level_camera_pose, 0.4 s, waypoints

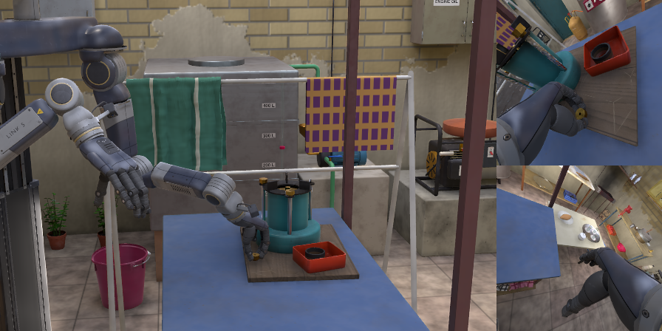R -254 403 1225, 0 100 0, 88 0 -48, 96, tips 15 -12 123, 21 106 124, 4 106 125, -13 107 122, -28 104 102. L 16 697 1672, 0 100 0, -74 0 -67, 17, tips 15 -30 125, 24 -61 126, 6 -64 125, -10 -40 59, -21 -40 53. Base. Camera 735, 0 26 97, 100 1 0
R437601556500600500588500452096t500500500i500500500m500500500r500500500l500500500 L504674668500600500426500433017t500500500i500500500m500500500r500500500l500500500 B500500500

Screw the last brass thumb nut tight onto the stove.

L504670668500600500426500433002t501489497i499504499m500506498r499499497l500498498
